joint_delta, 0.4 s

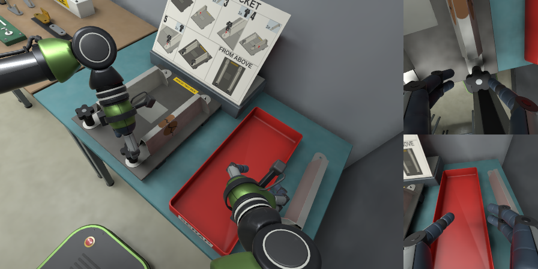R joints 35 -13 104 59 -81 37, 493 -333 132, 74 -6 -67, -8 -100 0, 59, tips 0 -39 145, 12 38 146, -12 38 146. L joints -25 3 91 40 -93 93, 412 -12 75, -1 0 -100, -41 -91 0, 61, tips 0 41 146, 12 -38 146, -12 -38 146. Torso joints 844. Base. Camera 237 -289 568, 52 23 -82, 55 -83 12

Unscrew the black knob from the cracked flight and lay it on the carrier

R501499502500499500501t500500500i500500500m500500500 L554532463497451428501t500500500i500500500m500500500 B500500500
